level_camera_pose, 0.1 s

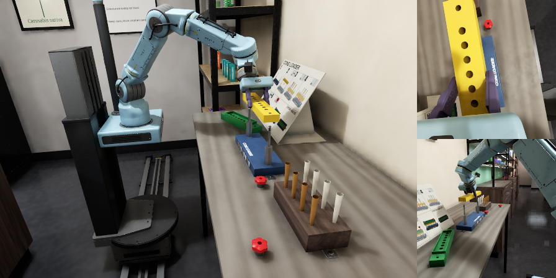R 131 236 804, 6 80 -60, -99 -1 -11, 46. Base. Camera 428, -2 40 91, 100 4 0
R533559451506580440401499489046 B500500500

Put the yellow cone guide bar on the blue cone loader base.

R533560451506579440401500489036
